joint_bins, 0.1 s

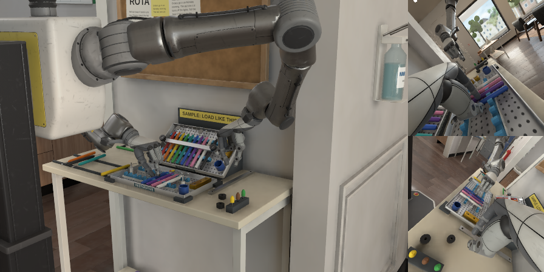R joints 83 79 -123 108 -29 29 79, 474 -271 116, 0 0 -100, 0 100 0, 6, tips 16 33 134, 18 62 135, 7 48 68, -11 46 60. L joints 49 52 -95 108 -12 9 59, 439 12 34, 1 -44 -90, -3 90 -44, 3, tips 16 -36 134, 18 -62 136, 7 -49 68, -11 -46 60. Torso joints 821. Camera -645 -1021 545, 77 59 -25, 60 -80 -1

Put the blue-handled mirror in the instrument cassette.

128 128 128 128 128 128 128 13 128 128 128 128 128 128 128 128 128 128 128 128 140 133 122 133 130 133 133 9 128 129 128 128 128 128 128 128 128 128 128 128 128
